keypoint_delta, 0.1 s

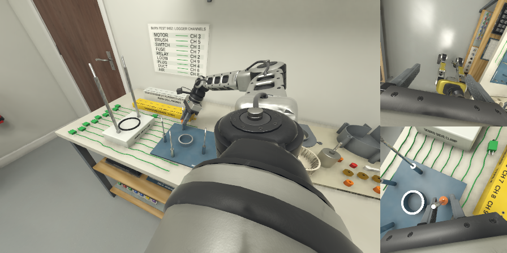R -34 410 578, -45 88 -13, -28 0 96, 30. L -304 40 -131, 0 100 0, 40 0 91, 110. Base. Head -66 38. Camera 482, 0 61 79, 100 0 0

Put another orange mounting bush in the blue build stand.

R501494500 E500500
